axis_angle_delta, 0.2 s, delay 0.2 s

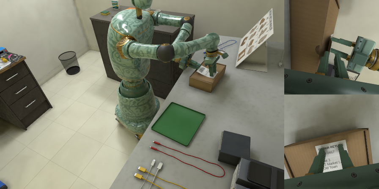R 641 -172 84, 17 -5 -98, -32 -95 0, 34. L 549 -139 95, 93 -32 -18, 17 -6 98, 15. Base. Camera 616 -1207 814, -31 68 -66, 94 32 -11

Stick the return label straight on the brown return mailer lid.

right position: -0.3 0.0 0.5; rotation: 0.71 0.69 0.12 0.3
left position: -5.3 1.8 1.9; rotation: 0.28 0.96 -0.03 4.7; gripper: 3.0
base: 0.0 0.0 0.0
